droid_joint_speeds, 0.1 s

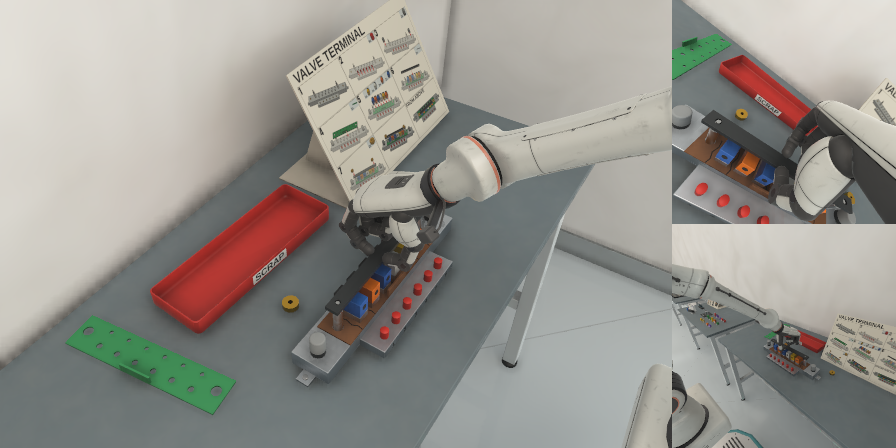R joints 7 7 121 3 15 -12, 632 -39 909, 3 0 -100, 100 -7 3, 6, tips 25 46 155, 26 85 157, 9 62 91, -14 58 82, -30 58 74. Torso joints 449. Base. Camera 310 626 1695, 37 -62 -69, -86 -51 -1

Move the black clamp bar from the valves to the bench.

[0.00, -0.01, -0.02, -0.04, 0.04, 0.02, 1.00, 0.000, 0.000, 0.000, 0.000, 0.000, 0.000, 0.000, 0.000, 0.000, -0.005, 0.009, -0.010, 0.000, 0.000, 0.000, 0.001, 0.000, 0.000, 0.00]
